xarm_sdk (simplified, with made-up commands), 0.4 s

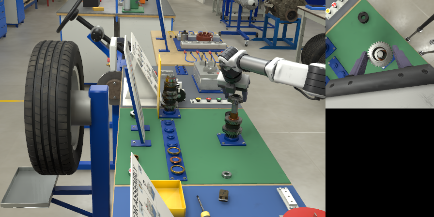R 616 -177 191, -30 -49 -82, -86 51 1, 61. Base. Camera 1024 1284 748, -8 -92 -38, -100 7 4
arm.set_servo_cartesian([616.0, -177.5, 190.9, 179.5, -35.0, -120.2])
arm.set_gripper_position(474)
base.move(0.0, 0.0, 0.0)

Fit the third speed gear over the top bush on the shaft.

arm.set_servo_cartesian([615.8, -177.9, 146.0, 179.6, -35.1, -120.2])
arm.set_gripper_position(397)
